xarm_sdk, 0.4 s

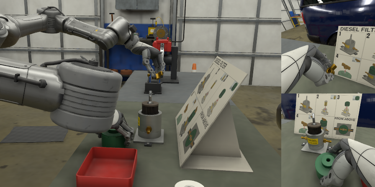R 491 175 35, 12 50 -86, 97 -24 0, 76, tips 12 7 134, 25 103 138, 7 97 135, -11 98 131. L 648 420 189, 24 -41 -88, -86 -51 0, 12, tips 16 -35 134, 25 -64 136, 6 -62 136, -11 -56 131. Camera 539 -666 376, 4 97 -24, 100 -4 2
right.set_servo_cartesian([491.2, 175.0, 35.1, -179.9, -31.1, 76.1])
right.set_gripper_position(624)
right.move_thumb(11.5, 7.3, 133.9)
right.move_index(24.5, 102.5, 137.6)
right.move_middle(6.7, 96.7, 135.2)
right.move_ring(-11.3, 98.2, 131.2)
left.set_servo_cartesian([648.4, 419.7, 189.3, 179.7, -28.7, -59.1])
left.set_gripper_position(98)
left.move_thumb(16.0, -34.6, 133.6)
left.move_index(25.3, -63.6, 135.6)
left.move_middle(6.4, -61.8, 135.6)
left.move_ring(-11.1, -56.4, 131.5)

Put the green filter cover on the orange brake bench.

right.set_servo_cartesian([491.2, 175.1, 35.2, -179.9, -31.0, 76.1])
right.set_gripper_position(636)
right.move_thumb(11.3, 4.8, 133.9)
right.move_index(24.6, 102.4, 137.4)
right.move_middle(6.7, 99.0, 135.3)
right.move_ring(-11.3, 99.7, 131.2)
left.set_servo_cartesian([648.4, 419.7, 189.6, 179.7, -28.7, -59.1])
left.set_gripper_position(4)
left.move_thumb(14.9, -57.9, 125.2)
left.move_index(22.4, -47.6, 128.6)
left.move_middle(6.7, -52.7, 130.9)
left.move_ring(-11.1, -56.3, 131.4)
